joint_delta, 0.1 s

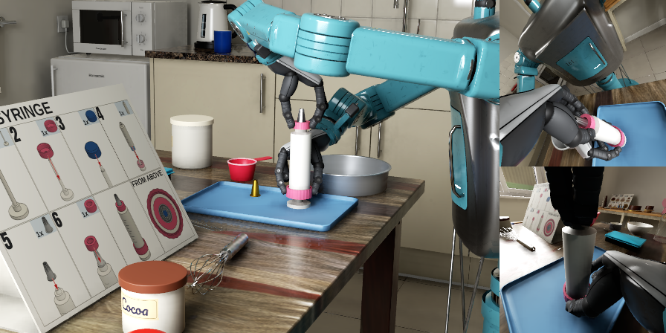R joints 68 33 -76 123 29 -60 93, 469 37 39, -9 60 -79, 99 16 1, 30, tips 16 15 125, 17 75 125, 6 45 63. L joints 113 18 -89 79 133 -96 -91, 466 45 176, 2 0 -100, 91 41 1, 26, tips 14 -27 124, 20 -68 125, 5 -69 125. Torso joints 168. Base. Camera 332 1497 429, 16 -96 -23, -99 -16 1

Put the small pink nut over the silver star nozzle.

R499499499498500501499485t501528494i502474493m500500500 L492441510443477394368485t500491498i500506498m500503499
